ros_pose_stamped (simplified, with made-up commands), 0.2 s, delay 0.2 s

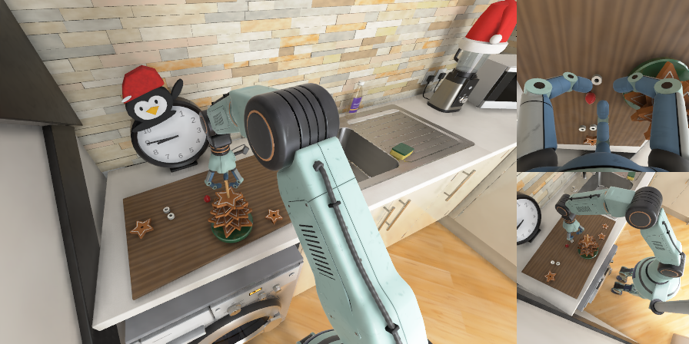R 565 13 991, -1 0 -100, -91 42 1, 32, tips 0 -24 133, 21 12 133, -21 12 132. Base. Camera 45 169 1539, 64 -36 -68, -49 -87 0
pose: {position: {x: 0.5645, y: 0.0133, z: 0.9905}, orientation: {x: 0.540, y: -0.841, z: -0.004, w: 0.006}}
gripper: {position: 0.0321}
thumb: {thumb_x: 0.0000, thumb_y: -0.0243, thumb_z: 0.1329}
index: {index_x: 0.0208, index_y: 0.0120, index_z: 0.1328}
middle: {middle_x: -0.0207, middle_y: 0.0120, middle_z: 0.1323}
base: {forward: 0.0000, left: 0.0000, turn_left: 0.000}

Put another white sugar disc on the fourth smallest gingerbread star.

pose: {position: {x: 0.5742, y: 0.0369, z: 0.9517}, orientation: {x: 0.611, y: -0.792, z: -0.001, w: 0.003}}
gripper: {position: 0.0323}
thumb: {thumb_x: 0.0000, thumb_y: -0.0244, thumb_z: 0.1329}
index: {index_x: 0.0211, index_y: 0.0123, index_z: 0.1330}
middle: {middle_x: -0.0203, middle_y: 0.0116, middle_z: 0.1329}
base: {forward: 0.0002, left: -0.0001, turn_left: 0.000}
